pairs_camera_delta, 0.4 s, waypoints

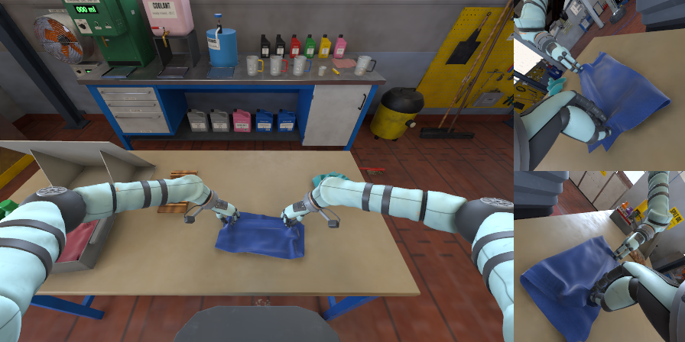R 117 182 670, 0 69 73, -100 -3 3, 0, tips 13 38 103, 18 46 105, 3 43 103. L -101 183 705, 0 69 72, -100 0 0, 9, tips 13 -29 104, 18 -51 106, 4 -51 105. Base. Head 0 45. Camera 1504, 0 -69 -72

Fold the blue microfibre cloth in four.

R: position x=+0 y=+0 z=+0 thumb thumb_x=+5 thumb_y=+31 thumb_z=-20 index index_x=-3 index_y=-24 index_z=-14 middle middle_x=+1 middle_y=-9 middle_z=-5 | L: position x=-3 y=+0 z=+0 rotation rx=-0.1 ry=-0.7 rz=+0.0 grip=+13 thumb thumb_x=-1 thumb_y=+6 thumb_z=+1 index index_x=+0 index_y=-6 index_z=+0 middle middle_x=+0 middle_y=-6 middle_z=+0
